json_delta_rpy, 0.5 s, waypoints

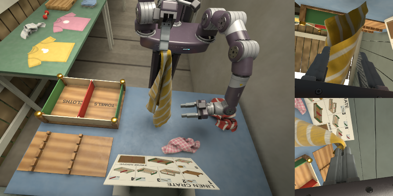R 472 -108 1357, 74 -1 -67, 67 0 74, 3. L 503 62 988, -1 -94 -33, 100 -1 0, 50. Base. Camera 877 -158 1644, -56 2 -83, -6 100 6

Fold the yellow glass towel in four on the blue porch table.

{"right": {"position": {"x": 6.4, "y": -3.9, "z": 63.0}, "rotation": {"roll": -0.2, "pitch": -11.2, "yaw": -0.3}, "grip": 0.06}, "left": {"position": {"x": 0.0, "y": -0.3, "z": 0.1}}, "base": {"forward": -0.1, "left": -0.3, "turn_left": 0.0}}
